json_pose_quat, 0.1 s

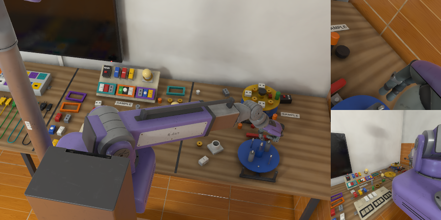R 438 -546 104, 1 0 -100, 26 -96 1, 33, tips 15 24 122, 24 72 123, 6 72 123, -8 31 75, -18 32 69. Base. Camera -623 -305 1312, 68 13 -72, 19 -98 0
{"arm": {"position": [0.438, -0.546, 0.104], "rotation": [0.002, 0.991, 0.133, 0.007], "gripper": 0.033, "thumb": [0.015, 0.024, 0.122], "index": [0.024, 0.072, 0.123], "middle": [0.006, 0.072, 0.123], "ring": [-0.008, 0.031, 0.075], "little": [-0.018, 0.032, 0.069]}, "base": [0.000, 0.000, 0.000]}

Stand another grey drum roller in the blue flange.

{"arm": {"position": [0.461, -0.501, 0.120], "rotation": [0.002, 0.990, 0.137, 0.007], "gripper": 0.034, "thumb": [0.015, 0.023, 0.122], "ring": [-0.009, 0.032, 0.078], "little": [-0.018, 0.033, 0.070]}}
